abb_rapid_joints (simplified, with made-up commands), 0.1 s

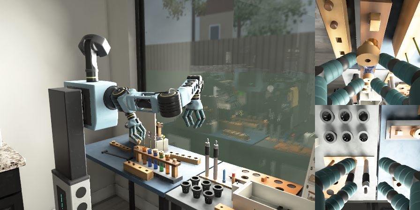R joints 121 90 -108 113 95 -101 -67, 383 -419 340, 0 0 -100, 0 100 0, 28, tips 18 -23 131, 19 22 131, -19 22 131, -19 -22 131. L joints 89 34 -111 122 -104 42 94, 347 -31 188, 2 -49 -87, 100 5 0, 23, tips 18 20 131, 19 -19 131, -19 -12 129, -19 12 128. Torso joints 804. Base. Camera -636 -1184 673, 69 70 -18, 71 -71 -2
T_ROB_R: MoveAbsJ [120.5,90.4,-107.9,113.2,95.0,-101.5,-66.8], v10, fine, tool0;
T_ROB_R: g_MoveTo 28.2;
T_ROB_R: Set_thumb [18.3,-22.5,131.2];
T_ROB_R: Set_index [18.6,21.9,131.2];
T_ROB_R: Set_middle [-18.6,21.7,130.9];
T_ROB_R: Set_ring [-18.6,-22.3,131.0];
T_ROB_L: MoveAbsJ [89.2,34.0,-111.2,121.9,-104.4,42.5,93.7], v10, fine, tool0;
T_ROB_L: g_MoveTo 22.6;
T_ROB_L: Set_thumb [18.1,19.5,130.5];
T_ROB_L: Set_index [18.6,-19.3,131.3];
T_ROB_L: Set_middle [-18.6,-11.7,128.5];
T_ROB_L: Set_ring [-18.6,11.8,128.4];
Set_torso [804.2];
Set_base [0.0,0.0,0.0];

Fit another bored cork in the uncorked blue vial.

T_ROB_R: MoveAbsJ [120.4,90.5,-108.0,113.3,95.0,-101.3,-66.9], v10, fine, tool0;
T_ROB_R: g_MoveTo 28.6;
T_ROB_R: Set_thumb [18.1,-22.7,131.2];
T_ROB_R: Set_index [18.6,22.0,131.1];
T_ROB_R: Set_middle [-18.6,22.2,130.8];
T_ROB_R: Set_ring [-18.6,-22.9,131.1];
T_ROB_L: MoveAbsJ [88.3,20.1,-107.0,111.8,-101.2,44.3,95.7], v600, fine, tool0;
T_ROB_L: g_MoveTo 7.6;
T_ROB_L: Set_thumb [18.1,14.4,128.9];
T_ROB_L: Set_index [18.6,-10.7,128.8];
T_ROB_L: Set_middle [-18.6,-11.4,128.4];
T_ROB_L: Set_ring [-18.6,11.5,128.3];
Set_torso [805.2];
Set_base [0.1,0.0,0.0];
